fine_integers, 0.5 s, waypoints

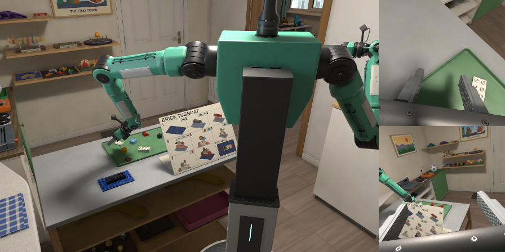R 429 -289 1396, 34 94 -7, 94 -34 -2, 110. L 313 768 878, 8 72 -69, 99 -10 0, 56. Base. Camera -1009 79 1700, 87 16 -46, 18 -98 -1
42854,-28891,139574,-15314,-10456,-14033,11000,31261,76785,87791,-18485,-16653,-7913,5620,0,0,0

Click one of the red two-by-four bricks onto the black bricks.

42880,-28886,139571,-15298,-10454,-14045,11000,44462,73044,87762,-23632,-11091,-10218,5620,0,-10,1
